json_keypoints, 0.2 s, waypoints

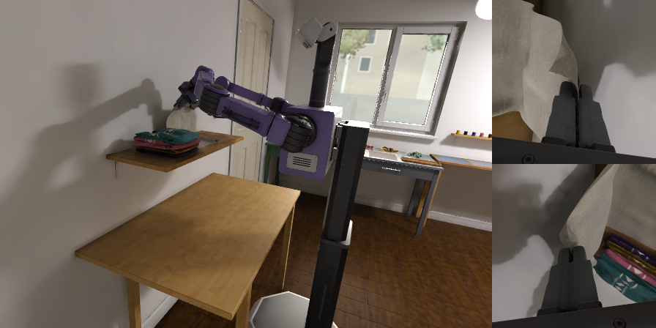R 704 -110 499, 44 69 -57, -75 -7 -66, 2. L 696 31 505, 71 -2 -70, 70 2 71, 7. Base. Camera -125 1087 638, 37 -88 -29, -91 -41 7
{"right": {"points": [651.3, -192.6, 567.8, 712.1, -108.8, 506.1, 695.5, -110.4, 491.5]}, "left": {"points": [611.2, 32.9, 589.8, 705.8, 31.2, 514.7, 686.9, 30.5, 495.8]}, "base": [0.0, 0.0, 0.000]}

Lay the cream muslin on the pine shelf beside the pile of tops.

{"right": {"points": [643.3, -193.8, 554.8, 695.6, -106.3, 490.8, 682.0, -110.6, 476.8]}, "left": {"points": [596.6, 34.2, 573.7, 690.2, 33.5, 497.6, 673.1, 32.9, 480.5]}}
